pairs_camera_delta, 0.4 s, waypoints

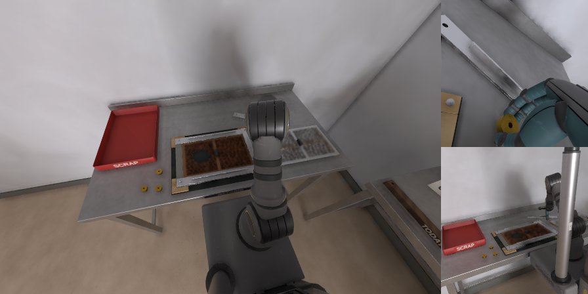R 227 -118 834, 0 59 81, 39 -75 54, 21, tips 13 22 104, 20 55 105, 5 55 105. Base. Head -12 54. Camera 630, 0 -58 -81

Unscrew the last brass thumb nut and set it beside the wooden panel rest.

position x=+1 y=+5 z=+9 rotation rx=+0.2 ry=+0.0 rz=+0.0 grip=-15 thumb thumb_x=+0 thumb_y=+8 thumb_z=-2 index index_x=+0 index_y=-4 index_z=-1 middle middle_x=+0 middle_y=-6 middle_z=-2 | base forward=+0 left=+0 turn_left=+0.0 | head pan=-0.1 tilt=+0.0
